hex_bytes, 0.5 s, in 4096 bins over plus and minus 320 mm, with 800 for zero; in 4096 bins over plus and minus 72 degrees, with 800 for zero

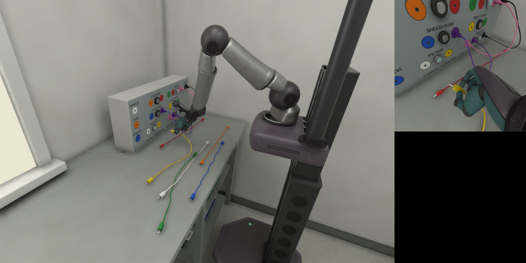R -108 525 1006, -50 86 -13, -8 10 99, 2, tips 18 35 107, 18 60 109, 7 45 63, -10 44 55, -22 42 50. Base. Camera 1455, 2 45 89, 100 -4 0

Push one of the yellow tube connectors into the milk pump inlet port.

71872097A82D79E6BBFFF800800800800800800800800800800800800800800800800800800
